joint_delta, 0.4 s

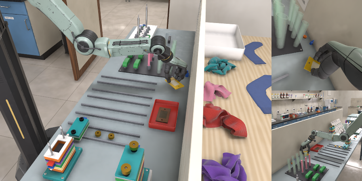R joints 23 31 66 20 -66 -35, 734 -194 60, 0 0 -100, 99 16 0, 36, tips 19 27 148, 30 79 149, 8 84 150, -13 51 67. Torso joints 681. Base. Camera 263 -1124 731, 21 78 -59, 96 -27 -1

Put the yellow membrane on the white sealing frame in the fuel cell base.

R521437624473461566485t500510498i500498500m500494498r500500500 B500500500
